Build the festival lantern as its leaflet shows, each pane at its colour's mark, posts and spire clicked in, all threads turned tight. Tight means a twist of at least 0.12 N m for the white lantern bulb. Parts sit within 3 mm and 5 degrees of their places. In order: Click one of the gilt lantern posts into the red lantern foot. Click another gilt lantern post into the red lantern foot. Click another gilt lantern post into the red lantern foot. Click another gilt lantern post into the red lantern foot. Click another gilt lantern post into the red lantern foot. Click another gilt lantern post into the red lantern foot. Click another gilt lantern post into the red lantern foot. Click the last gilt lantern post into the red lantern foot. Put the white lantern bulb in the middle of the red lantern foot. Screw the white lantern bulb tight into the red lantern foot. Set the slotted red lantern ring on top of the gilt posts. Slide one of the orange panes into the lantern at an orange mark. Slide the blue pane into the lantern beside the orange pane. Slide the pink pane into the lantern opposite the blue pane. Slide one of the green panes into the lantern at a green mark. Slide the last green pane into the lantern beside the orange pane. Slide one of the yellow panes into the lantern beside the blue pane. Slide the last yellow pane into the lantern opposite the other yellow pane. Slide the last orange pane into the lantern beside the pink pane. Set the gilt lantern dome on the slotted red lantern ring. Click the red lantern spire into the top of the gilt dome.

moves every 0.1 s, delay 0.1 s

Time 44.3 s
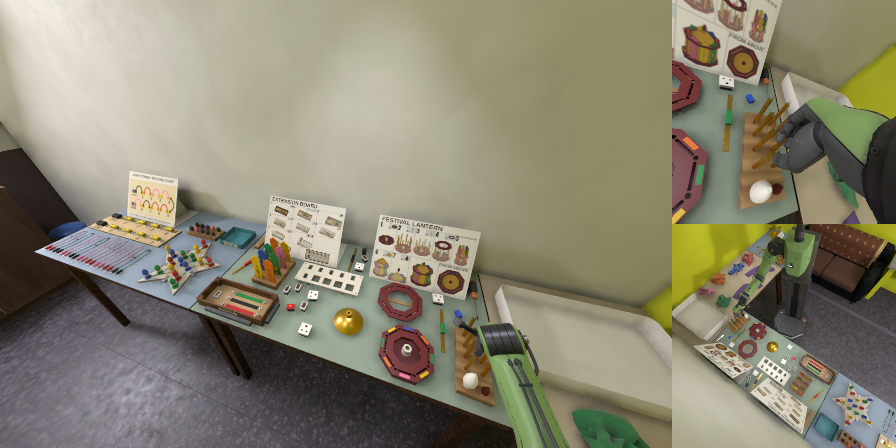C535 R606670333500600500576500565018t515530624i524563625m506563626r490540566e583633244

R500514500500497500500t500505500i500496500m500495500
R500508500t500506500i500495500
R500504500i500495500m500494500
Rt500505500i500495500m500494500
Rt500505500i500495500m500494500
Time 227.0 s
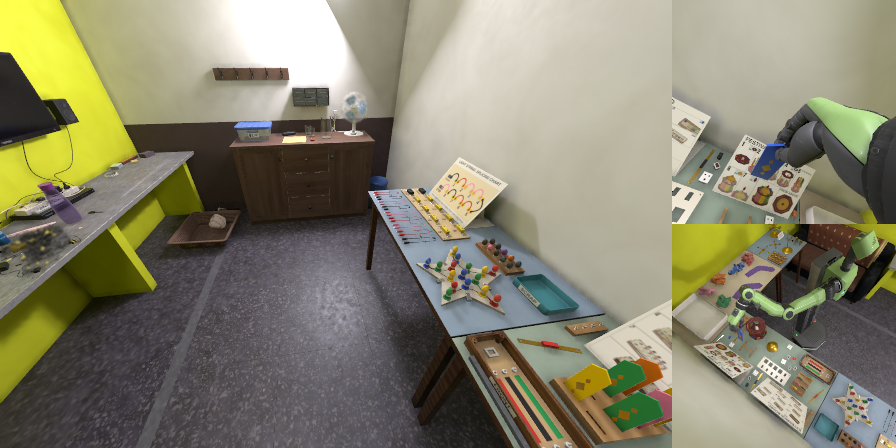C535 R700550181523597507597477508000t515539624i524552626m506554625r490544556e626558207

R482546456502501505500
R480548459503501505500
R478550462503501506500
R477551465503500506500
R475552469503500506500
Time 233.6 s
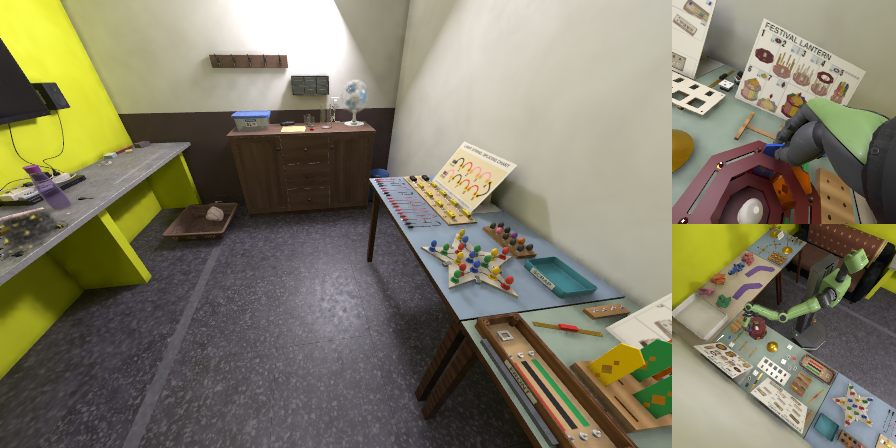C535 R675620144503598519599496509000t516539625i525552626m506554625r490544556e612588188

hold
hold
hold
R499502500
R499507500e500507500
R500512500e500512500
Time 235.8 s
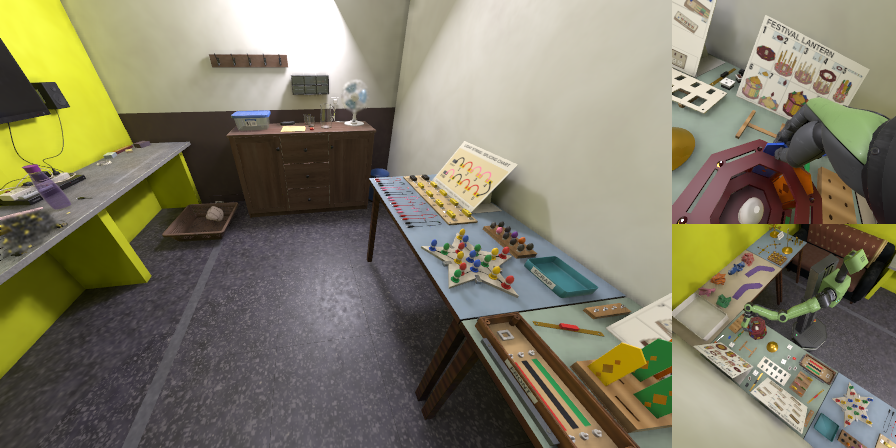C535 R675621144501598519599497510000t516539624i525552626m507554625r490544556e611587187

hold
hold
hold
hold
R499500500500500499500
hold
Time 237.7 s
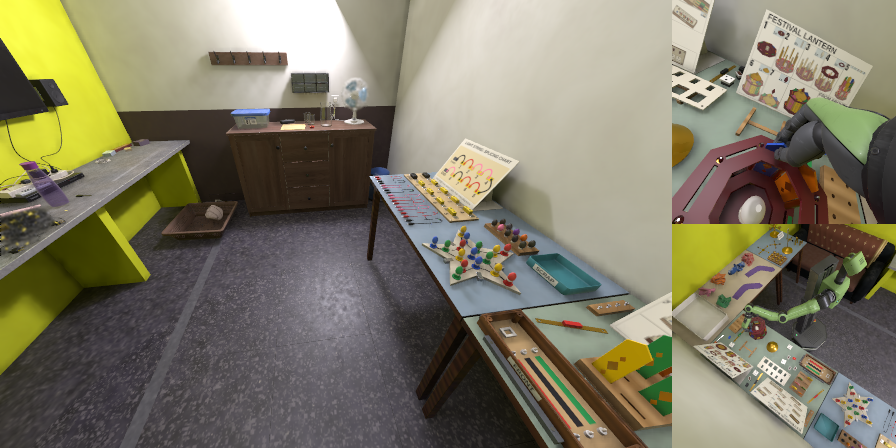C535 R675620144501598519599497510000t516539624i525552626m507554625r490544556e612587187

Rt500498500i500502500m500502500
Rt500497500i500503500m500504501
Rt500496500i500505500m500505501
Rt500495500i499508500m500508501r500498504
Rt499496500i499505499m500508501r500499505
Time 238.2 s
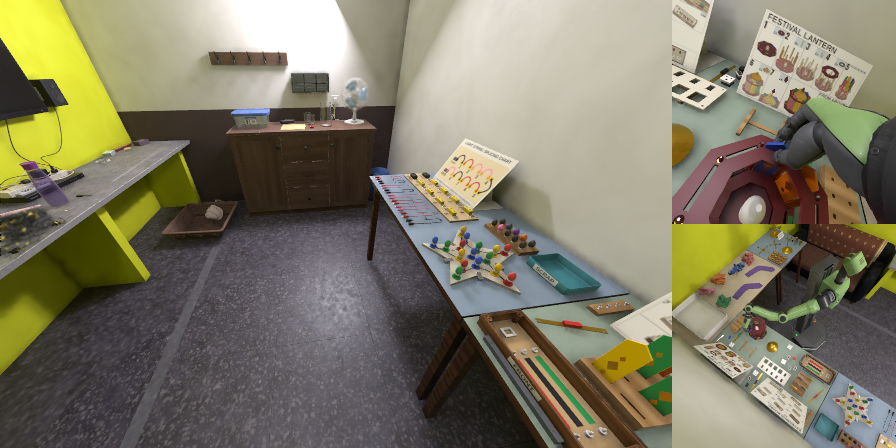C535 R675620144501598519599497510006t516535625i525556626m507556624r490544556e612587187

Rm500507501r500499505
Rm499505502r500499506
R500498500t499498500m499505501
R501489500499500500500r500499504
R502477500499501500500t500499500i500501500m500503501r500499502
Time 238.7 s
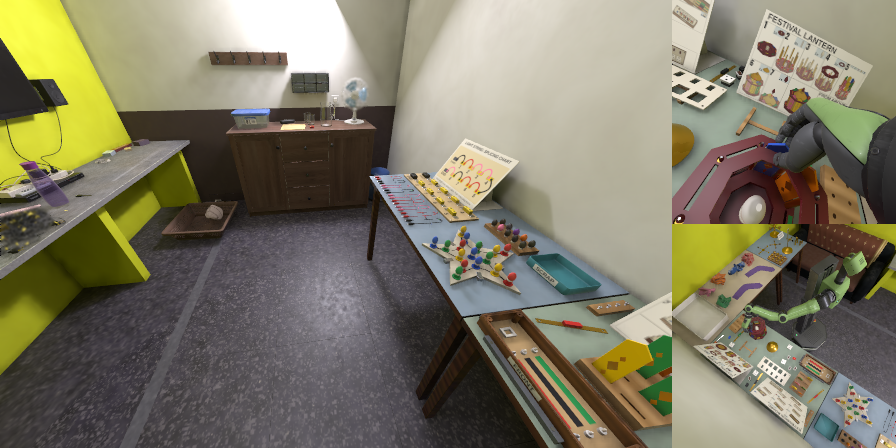C535 R675620144501598519599497510016t515532624i524561625m506564625r490541564e612587187

R505462502498502499500t500501500m501497500
R509452505497502499500
R516444510496502498500
R522443515495502498500m500498500
R525443521494501497500
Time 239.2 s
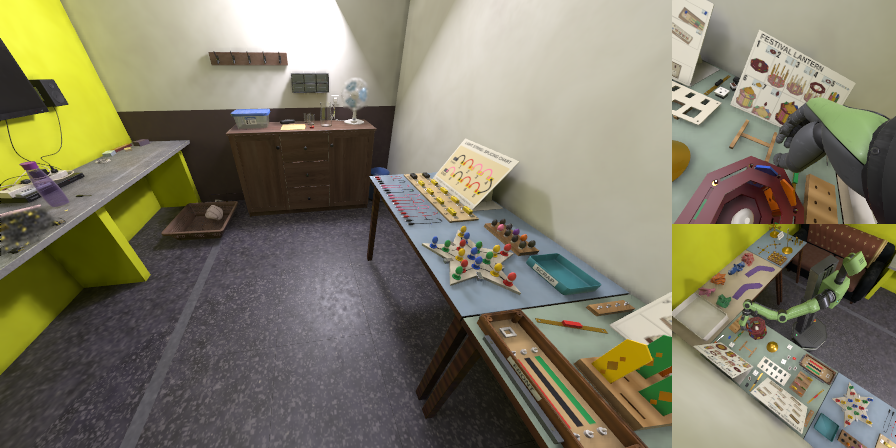C535 R679601145503599515600496507016t515532624i524562625m507563625r490540566e615579188

R524444525494501497500
R523446529495501497500
R522448534495501497500
R522451538495501497500
R520454542494501497500
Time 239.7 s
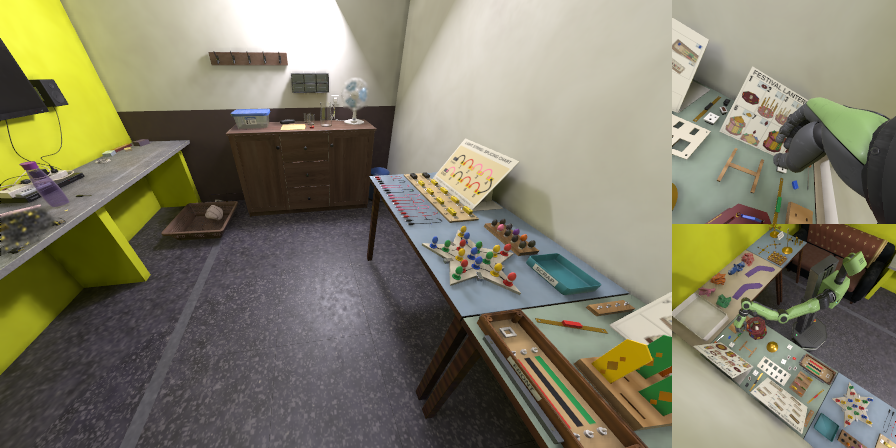C535 R691573158508600505600492506015t515532624i524562625m507562626r490540566e621565194

R519458546494500498500
R518461550495500498500
R517465554495499498500
R515469557495499498500
R514474561495499498500
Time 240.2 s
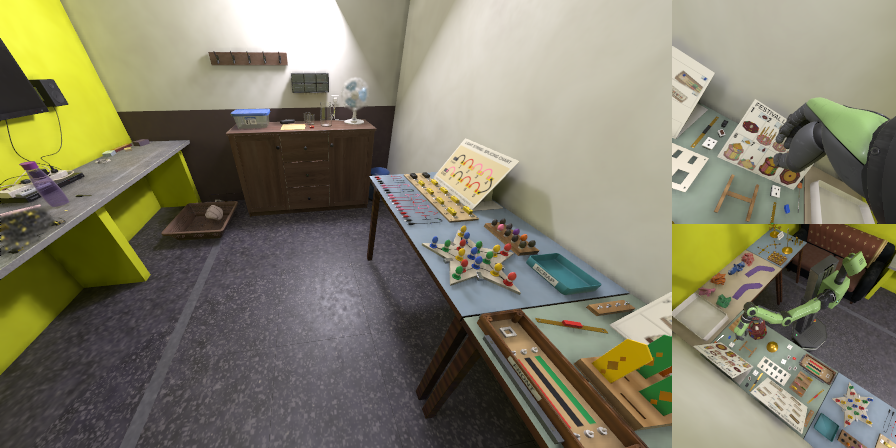C535 R701551182511599495599489506015t515532624i524562625m507562626r490540566e626555206

R513480564495499499500
R511486566495499499500
R509491566496499500500
R506497565496499500500
R504503564496499500500
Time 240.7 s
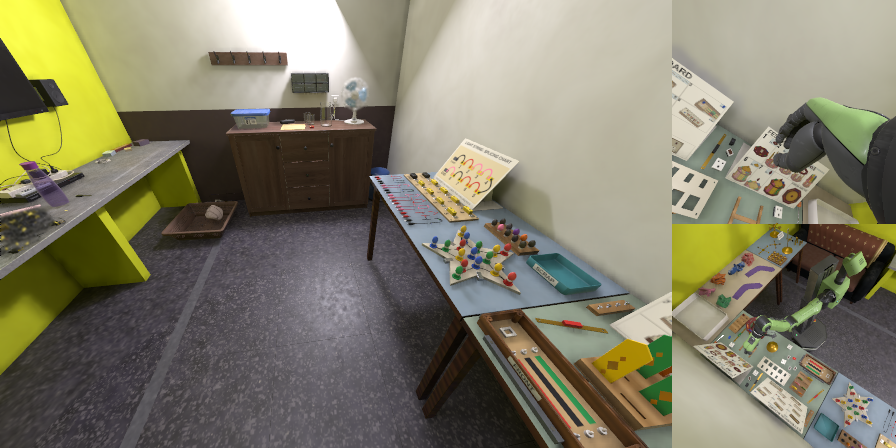C535 R707542215513598486599488509015t515532624i524562625m507562626r490540566e629551221

R502509563496499500500
R501513562496499500500
R499518561496499501500
R497523560496499501500
R495528558496499502500
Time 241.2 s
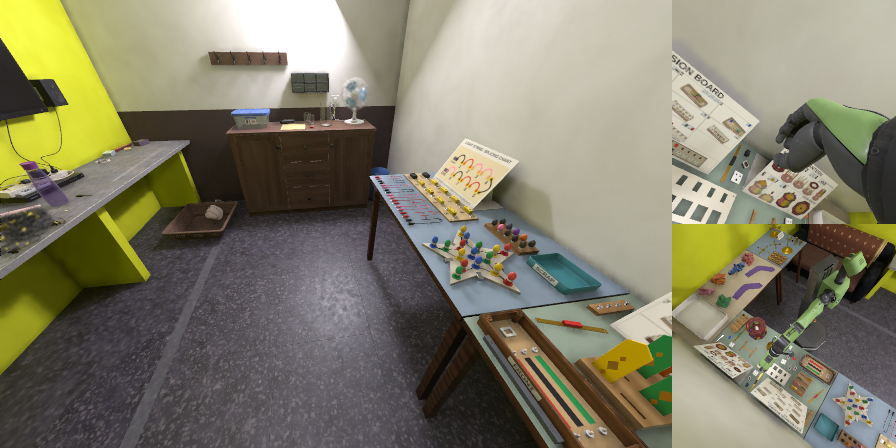C535 R708547247513597478599489511015t515532624i524562625m507562626r490540566e629553237

R493533556496499502500
R491537552496499502500
R489541549496499503500
R487544546496500503500
R485547543496500503500
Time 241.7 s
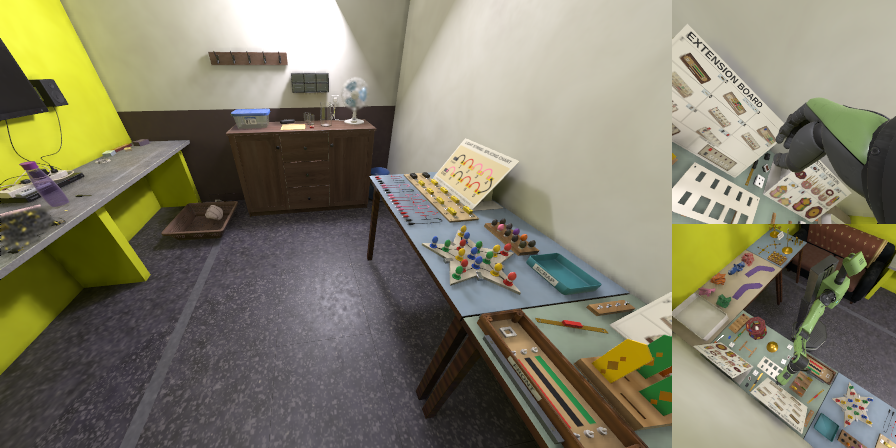C535 R704565274509595471599494513015t515532624i524562625m507562626r490540566e627562250

R484549538496500503500
R483552534496500503500
R481554530496501504500
R480554526496501504500
R481549520496501503500
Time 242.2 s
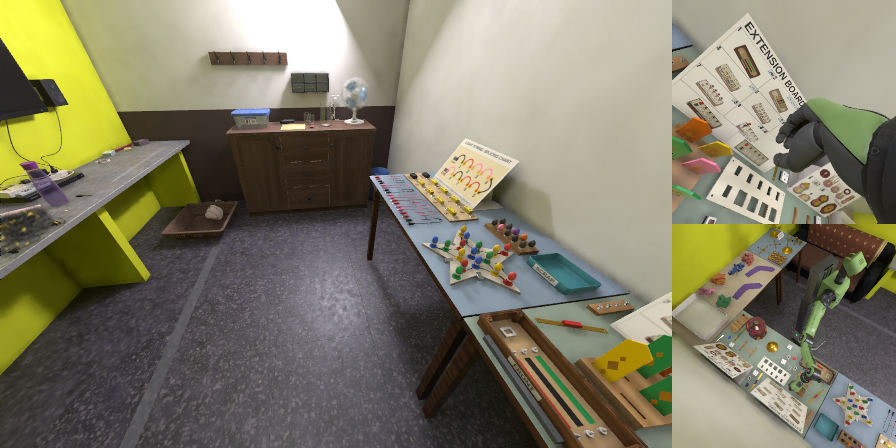C535 R695591293504593463599501513015t515532624i524562625m507562626r490540566e623575258

R483542515497501503500
R487531509498501502500
R491520506
R496509503
R498502501500500501500
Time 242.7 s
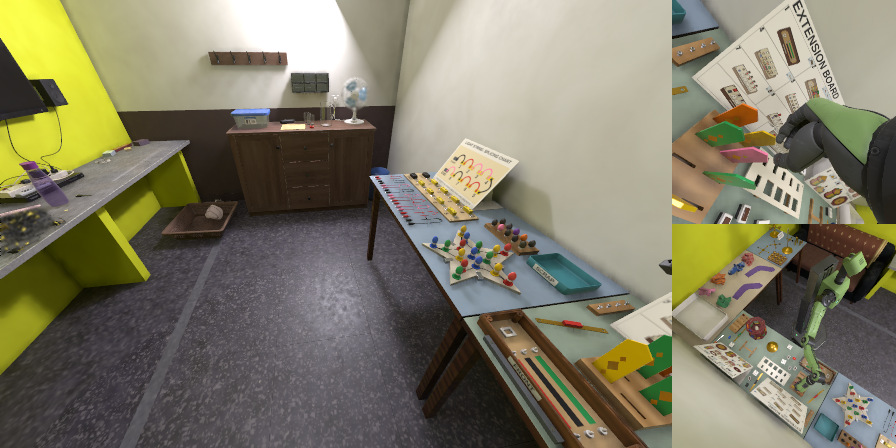C535 R687610300500591459599505511015t515532624i524562625m507562626r490540566e619585261

hold
R500499500
R500502500
R498508500499500498500
R496515500498500497500t500501500m500499500
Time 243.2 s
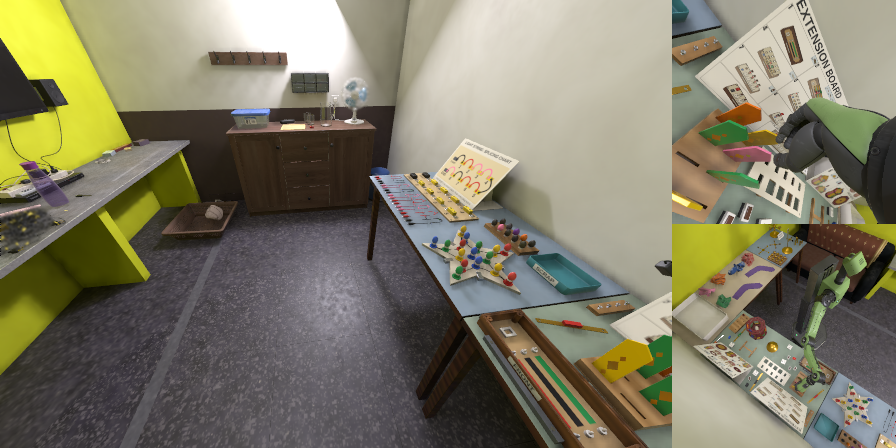C535 R687611300499591459599506511015t515532624i524562625m507562626r490540566e619585262

R496519500i500499500
R498519500499500499500i499500500
R499516500i500499500
R500512500t500505500i500496500m500494500
R500507500500500500500
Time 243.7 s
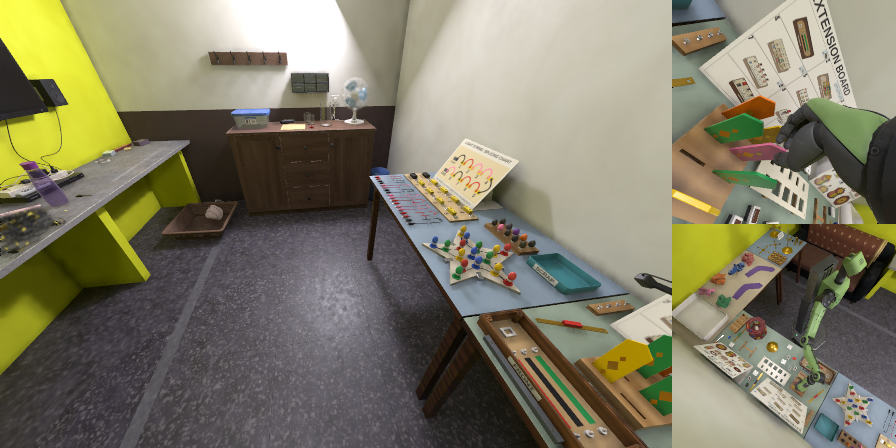C535 R686619300502590456599503511014t515533624i523562625m507561626r490540566e618590260

Rt500505500i500496500m500494500
Rt500505500i500495500m500494500
R499500500t500505500
Rt500500499i500495500m500499499
Rt500504499i500499500m499497499
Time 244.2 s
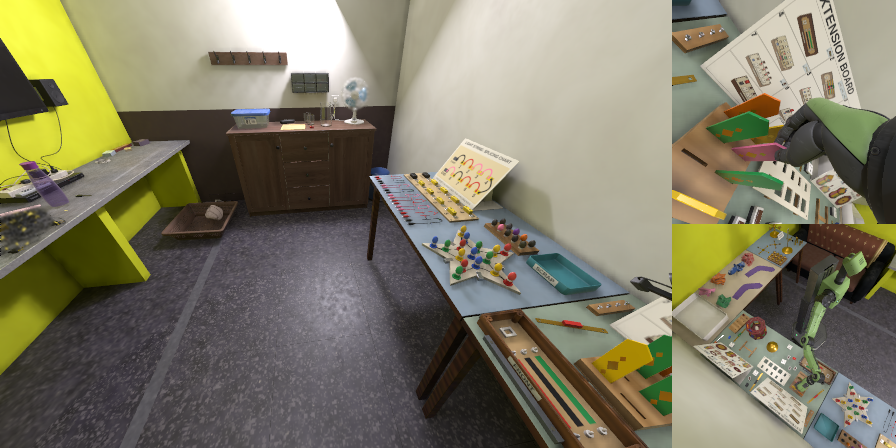C535 R686621300502590456599503510002t515538625i524555625m507554627r490540566e617591260

Rt501510497i499497499m499494497r500500499
R500500500t502517495i498496498m499492497r500500497
Rt502519493i498494497m499491495
R500497500r500500497e500497500
R500492500i499493497m499490495r500500497e500492500
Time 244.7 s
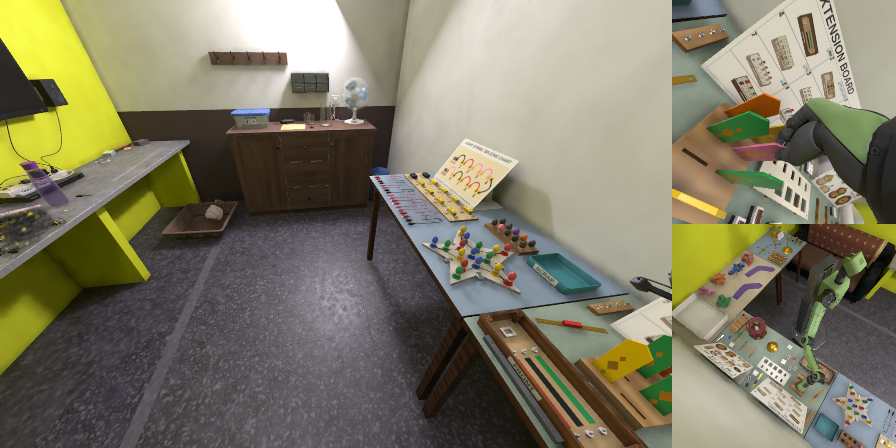C535 R686621300502590456599503511000t515539625i523554625m506553626r490540563e617591260

R500485500t502517494e500486500
R499480500r500500497e500481500
R499476500e500478500
R500472500m500490495r500501497e501476500
R500474500e501477500
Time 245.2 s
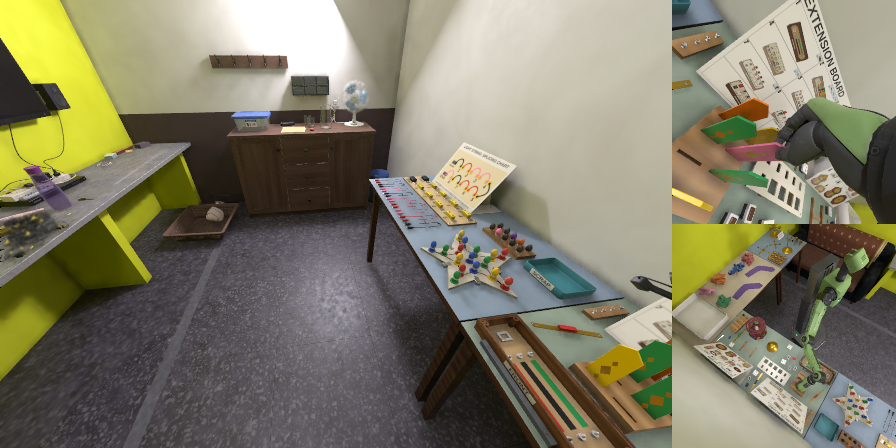C535 R685621300502590456599503511000t515540625i524554625m505553626r490540559e617591260

R500477500e500478500
R499480500r500501498e500479500
R499479500e500479500
R499478500e500479500
R500478500t501517493r500501500e500479500
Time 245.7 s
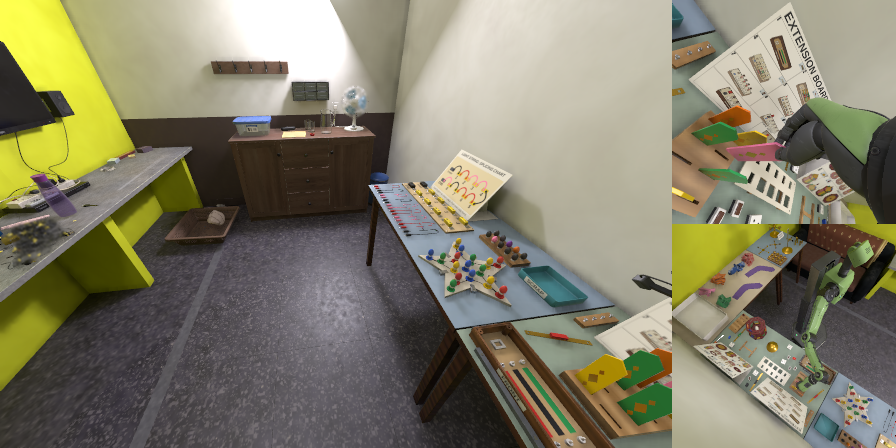C535 R685620300502590456599503511000t515540625i524554625m506553626r490542556e618590260

R500479500e500479500
R500479500e500479500
R500479500e500479500
R500478500e500479500
R500479500e500479500
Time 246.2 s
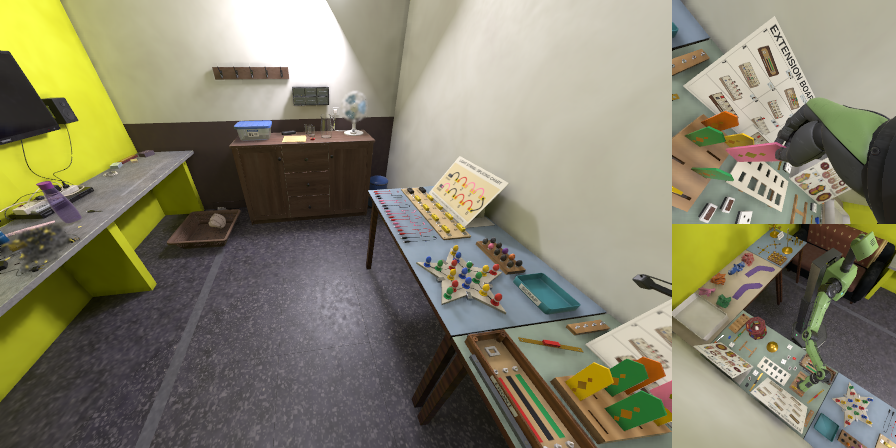C535 R686620300502590456599503511000t515540624i524554625m506553626r490543556e618590260

R499479500e500479500
R499479500e500479500
R499479500e500479500
R500479500e500479500
R500479500e500479500
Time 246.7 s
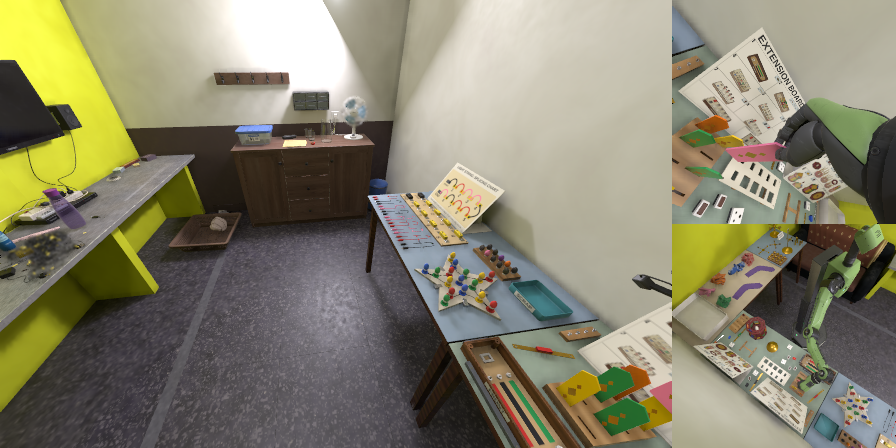C535 R685620300502590456599503511000t515540624i524554625m506553626r490543556e618590260

R500478500e500479500
R500479500e500479500
R499481500e500480500
R499485500e499481499
R499490500e499488500
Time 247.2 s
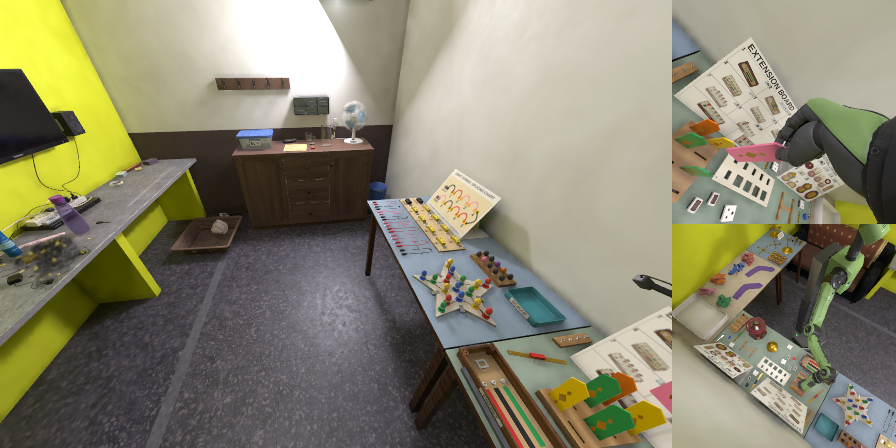C535 R686620300502590456599503511000t515540624i524554625m506553626r490543556e618590260

R500496500e500495500
hold
hold
hold
hold
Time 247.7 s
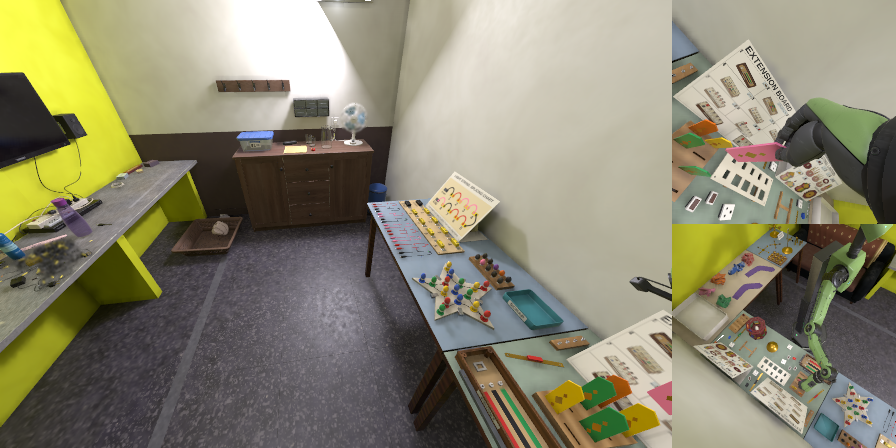C535 R686622300502590456599503511000t515540624i524554625m506553626r490543556e617591260

hold
B500500496
B500500490
B500500482
Rt500516494 B500500474
R500499498 B500500466
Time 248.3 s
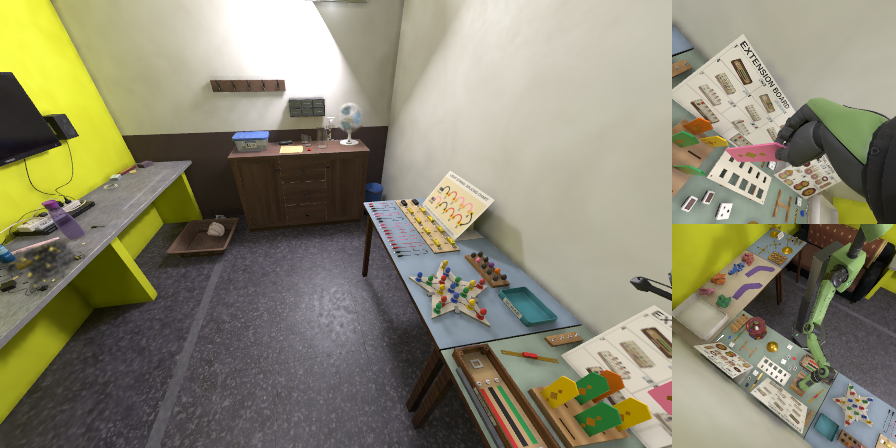C535 R686621300502590456599503511000t515540624i524554625m506553626r490543556e617591259

B500500459
R501499499 B500500453
R501500499500500500500 B500500448
B500500442
B500500436
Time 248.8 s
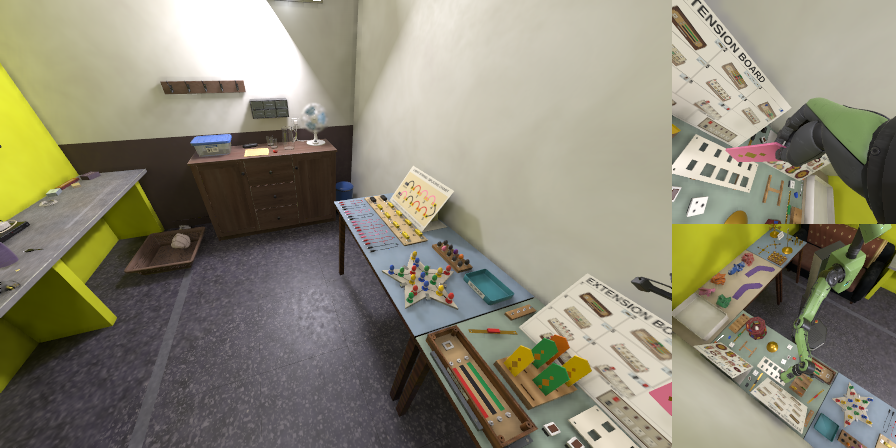C535 R686621300502590456599503510000t515540624i524554625m506553626r490543556e617591259

B500500430
R500499499 B500500426
B500500422
B500500418
B500500416
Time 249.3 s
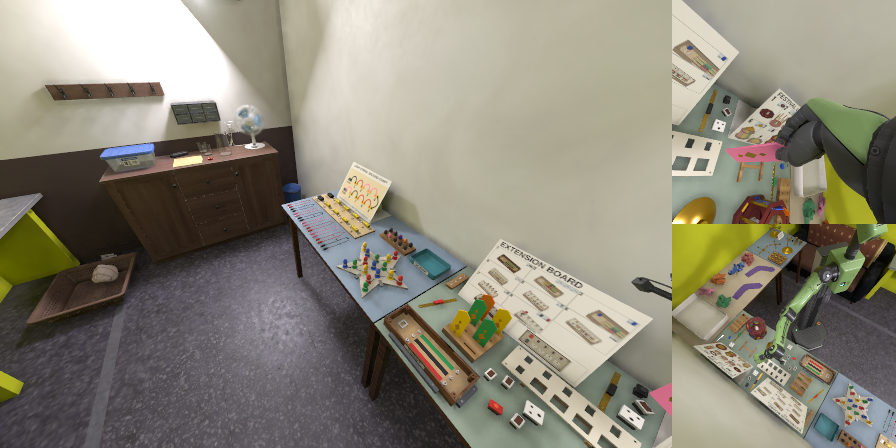C535 R686621299502590456599503510000t515540624i524554625m506553626r490543556e617591259

B500500413
R499499499 B500500411
B500500411
B500500411
B500500411
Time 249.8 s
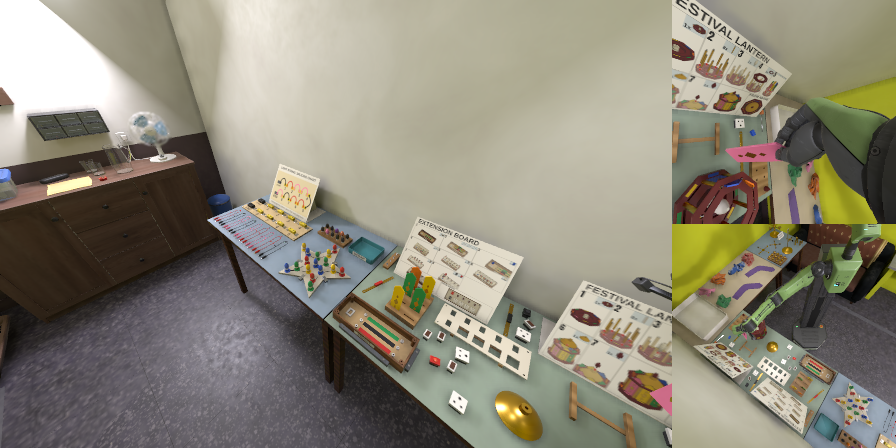C535 R686621299502590456599503510000t515540624i524554625m506553626r490543556e617590259

B500500411
B500500413
B500500415
B500500417
B500500421
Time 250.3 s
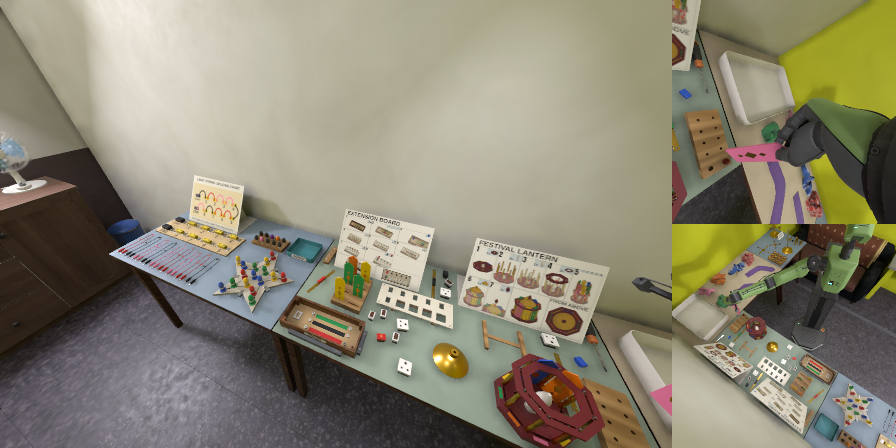C535 R686621299502590456599503510000t515540624i524554625m506553626r490543556e617591259

B500500426
B500500430
B500500435
R499500501 B500500441
B500500446
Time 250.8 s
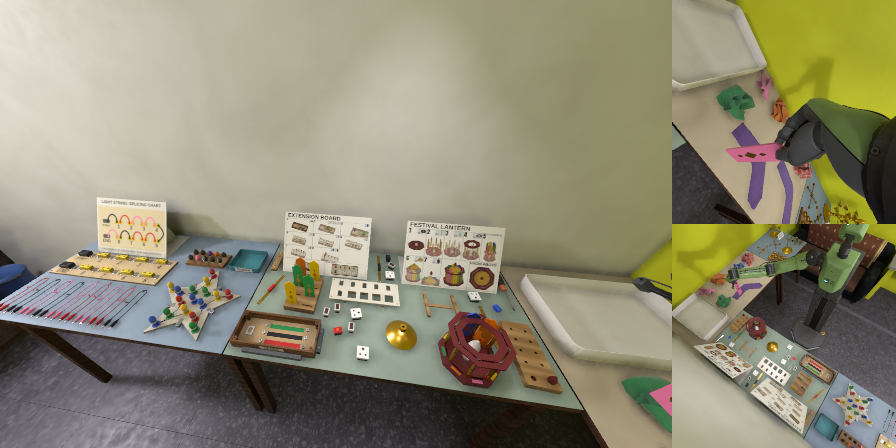C535 R686621299502590456599503510000t515540624i524554625m506553626r490543556e617590260

B500500452
R499499500 B500500460
B500500467
R498499501 B500500473
B500500480
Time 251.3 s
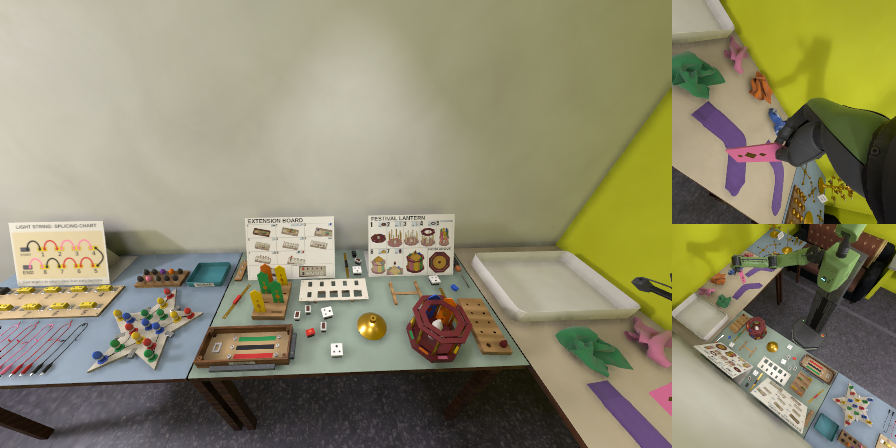C535 R686621300502590456599503510000t515540624i524554625m506553626r490543556e617591260

Ri498492497 B500500488
R499500501
hold
hold
hold
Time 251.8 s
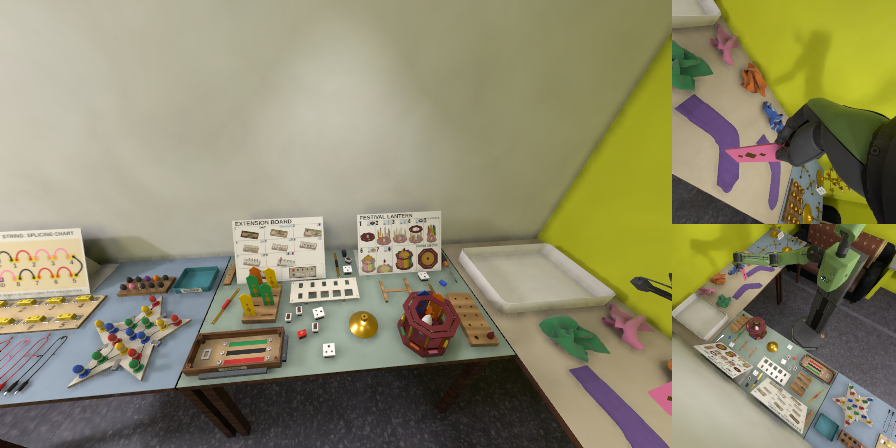C535 R686621300502590456599503511000t514540624i523554625m506553626r490543556e617591260

hold
R499500501500499500500
R493503509499496501500
R485507518499491501500
R473512531498484502500
R463516540497478503500
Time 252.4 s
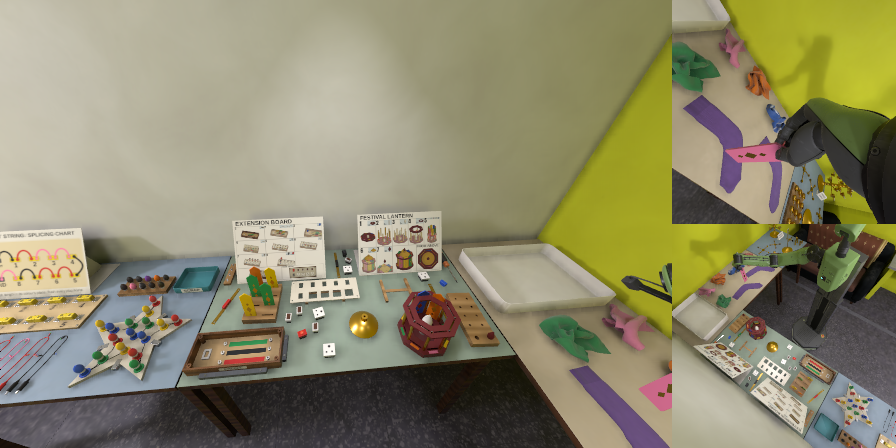C535 R683623304504590456599504516000t514540624i523554625m506553626r490543556e616592261

R455517544497475503500
R452517543497475503500
R449516541498475503500
R447515539498474503500
R445513536499474502500
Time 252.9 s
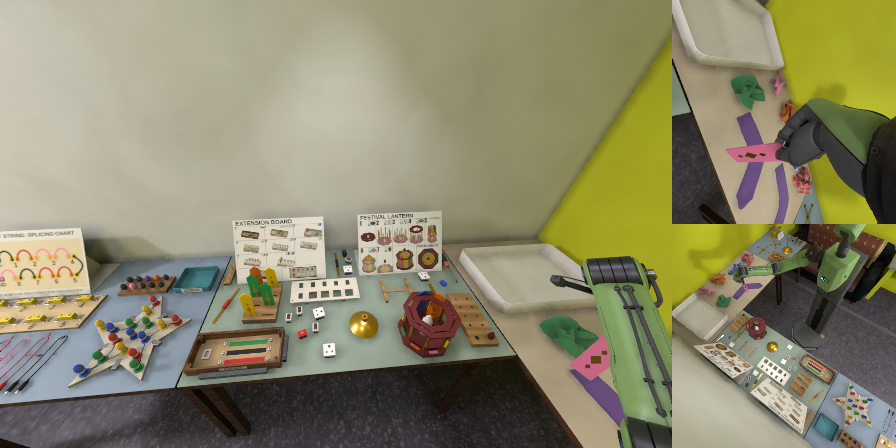C535 R661631324519588456583510555000t514540624i523554625m506553626r490543556e607604265

R442511534500475502500
R440509531500475502500
R439507528501475501500
R437505525502475501500
R436503522502475501500
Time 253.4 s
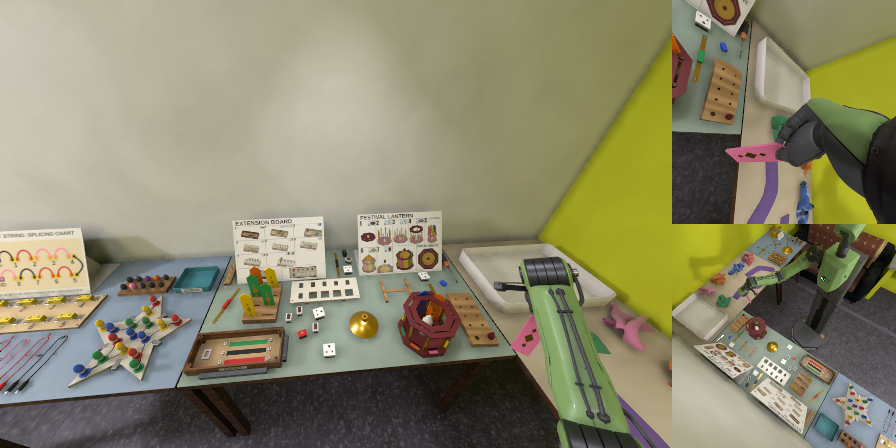C535 R632636340534588468549512586000t514540624i523554625m506553626r490543556e594616267

R435499518503475500500
R434496515505476500500
R434493511506476500500
R438492508506478499500
R449497504505482499500
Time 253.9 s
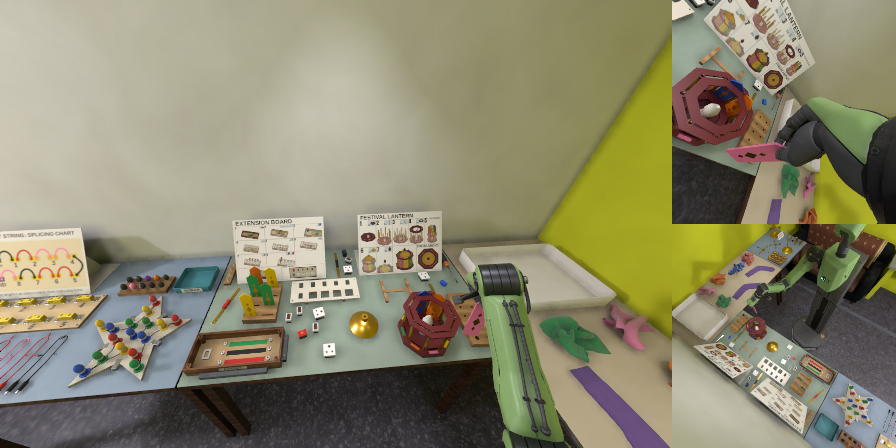C535 R600635349544589491508506600000t514540624i523554625m506553626r490543556e578627267

R463506502504486500500
R479513501503492500500
R492516500
R498511500
hold
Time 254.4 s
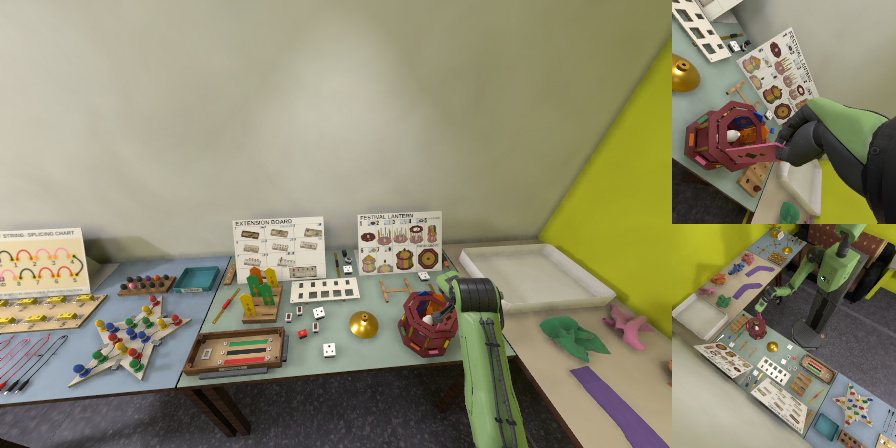C535 R584638351545589507486499599000t514540624i523554625m506553626r490543556e568633263

R499500501500500500500
hold
hold
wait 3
R500500499
hold
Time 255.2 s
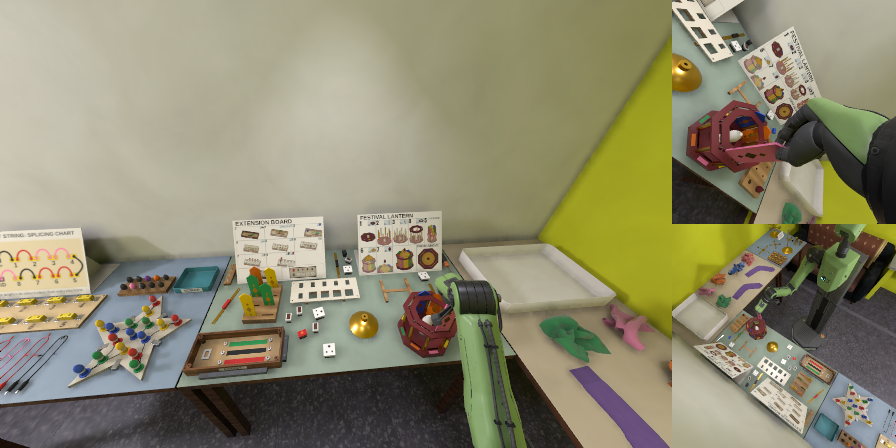C535 R584640351545589507486499599000t514540624i523554625m506553626r490543556e567634263

hold
hold
R500502500501500500500
R499504499
R499505499501499500500
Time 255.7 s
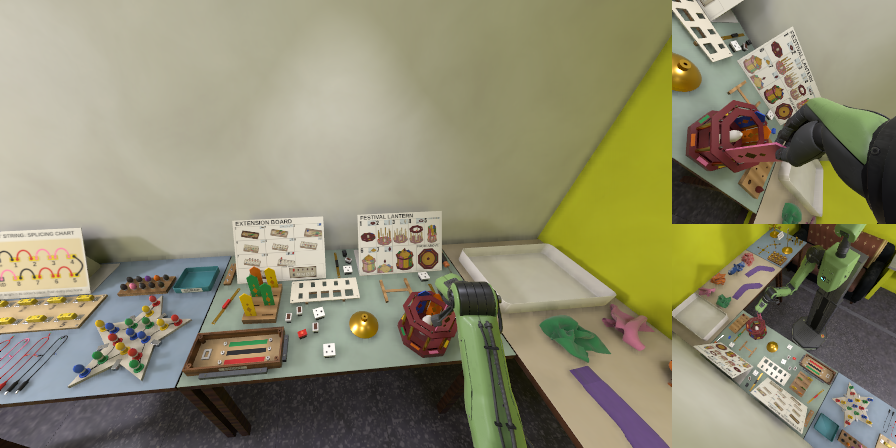C535 R584640351545589508486498599000t514540624i523554625m506553626r490543556e567634262

R500505500
R501507501
R502508502500500500500
R502509501
R501509500500501501500t499516494
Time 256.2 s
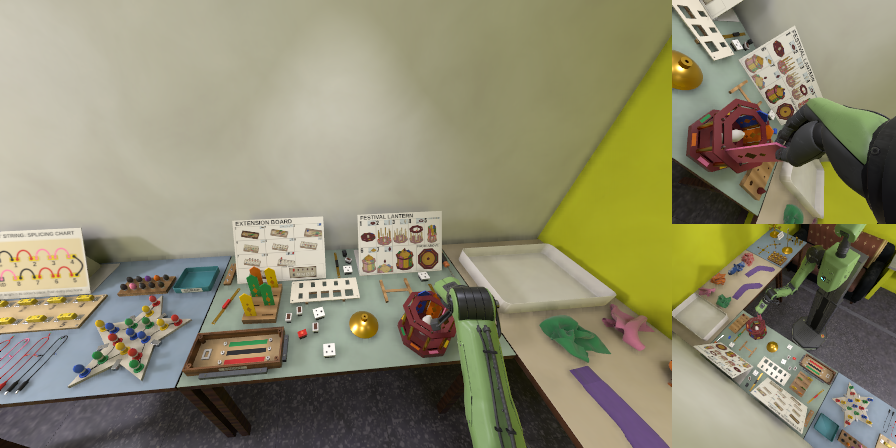C535 R584644351545589509486498599000t514540624i523554625m506553626r490543556e567635260

R500506499
hold
hold
R500501500
R500504500e500505499
R500511500e500512499
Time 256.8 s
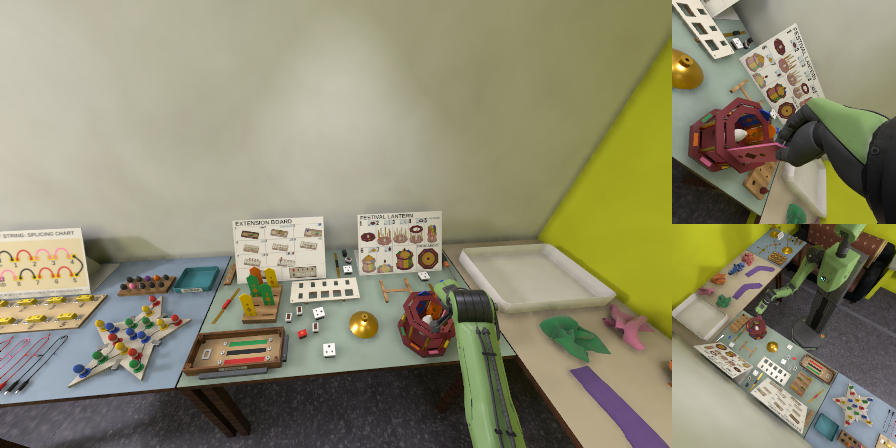C535 R584646351545589508487498599000t514539624i523554625m506553626r490543556e567635259

R500519500e500519499
R500526500e499523498
R499527500e499524497
R499525500e499523498
R500521500e500522500
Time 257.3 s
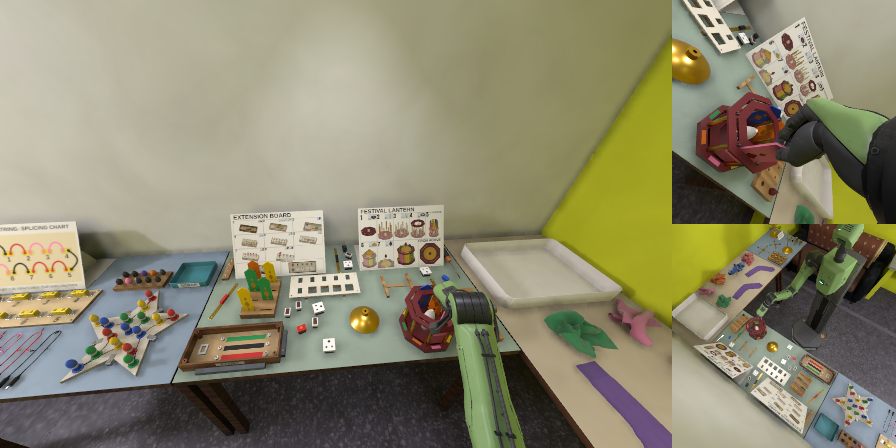C535 R584647351544589508486498599000t514539624i523554625m506553626r490543556e567634258

R500522500e500522499
R500521500e500522500
R499522500e500522500
R499518500e500522501
R500512500e501518503
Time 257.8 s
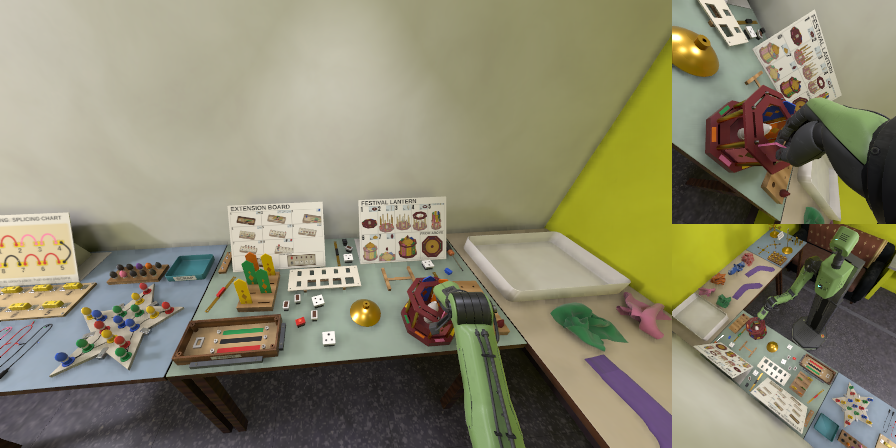C535 R584647351544589508486498599000t514539624i523554625m506553626r490543556e567634258

R500504500
hold
hold
hold
hold
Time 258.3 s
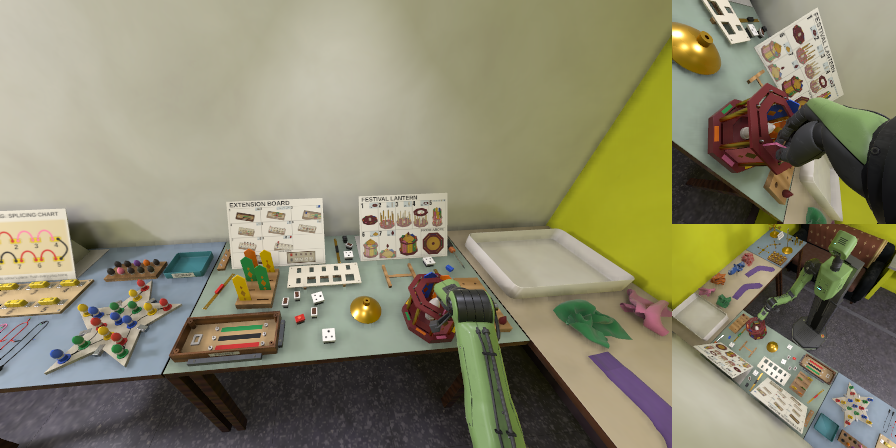C535 R584646351545589508487498599000t514539624i523554625m506553626r490543556e567635259

R500502500
R500506500e500506499
R500511500e500512500
R500512500e500514500
R500506500
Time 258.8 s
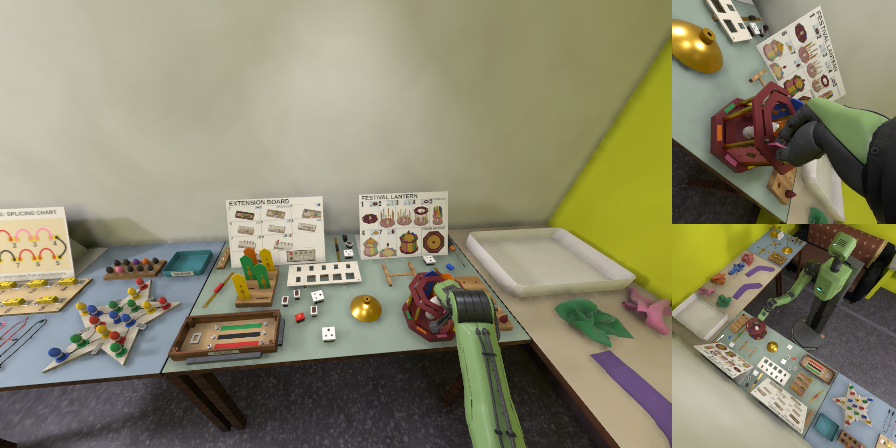C535 R584646351545589508487498599000t514539624i523553625m506553626r490543556e567634259

hold
hold
hold
R500500500500500500500
hold
hold
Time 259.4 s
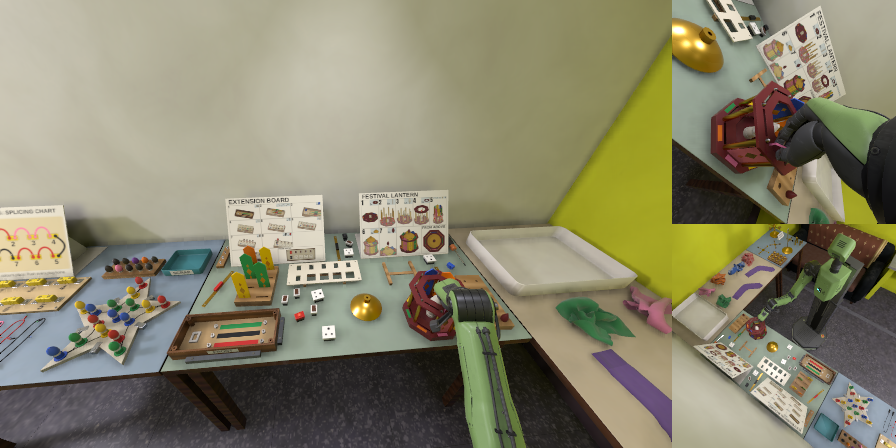C535 R584645351545589509487497599000t514539624i523553625m506553626r490543556e567635259

hold
Rt501515495m500491496
Rt500507498i499497499m500496498
Rt500499500i500501500m499500500
Rt500498500i500502500m500502500
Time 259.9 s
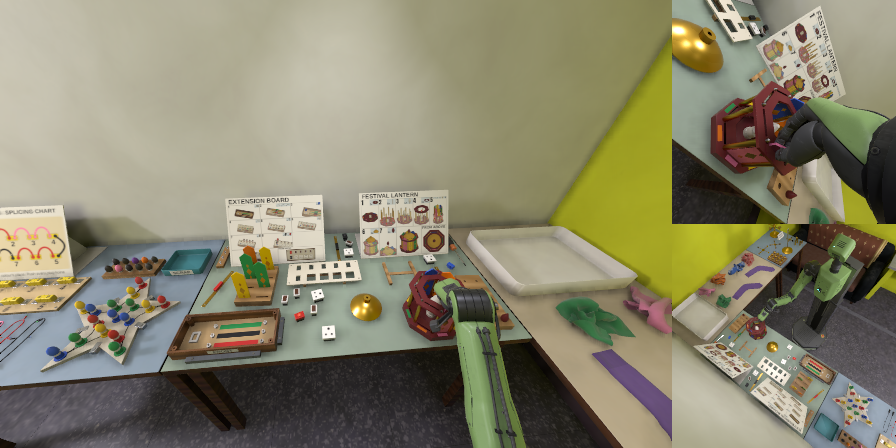C535 R584645351545589509487497599000t514538625i523553625m506553626r490543556e567635259

Rt500497500i500503500m500503500
Rt500497500i500504500m500504500
Rt500496499i500507500m500507499r500499503
Ri501507500m500505499r500498506
Rt501498500i501506501r500497507
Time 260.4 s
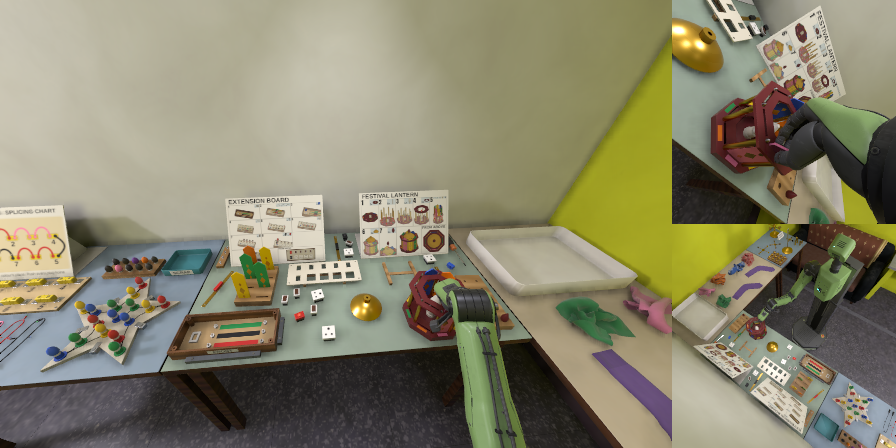C535 R584645351545589509487497599011t514534624i523560625m506559626r490542558e567635259

Ri500502501r500499506
Ri500501501r500500504
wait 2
Rr500500501
hold
R500497500e500497500
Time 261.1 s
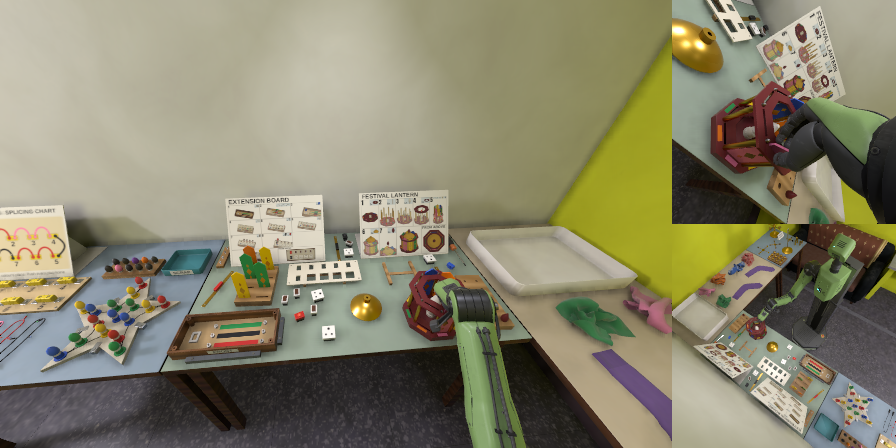C535 R584645351545589509487497599014t515532625i523562626m506561625r490540566e567635259

R500490500e500489500
R500481501i500499500e500481500
R500477500i500498500e500477500
R500478500e500478500
R500485500e500484499
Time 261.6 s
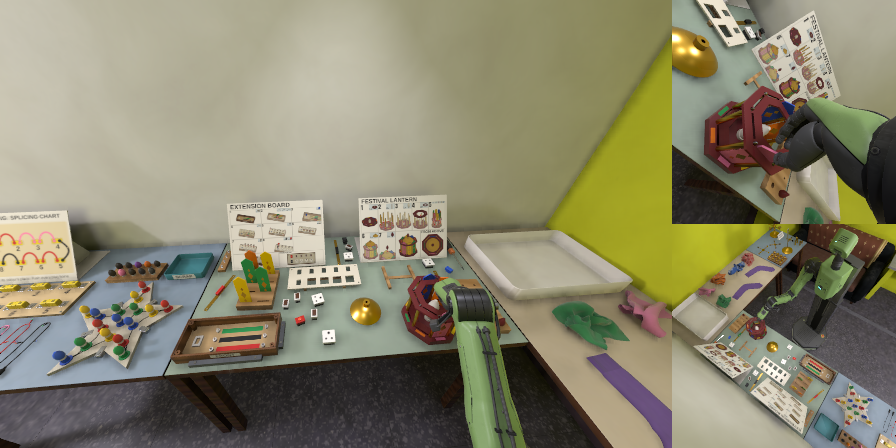C535 R584645351545589509487497599014t515532625i524561626m506561625r490540566e567636259

hold
hold
R500500500
hold
hold
R497496504501505505500
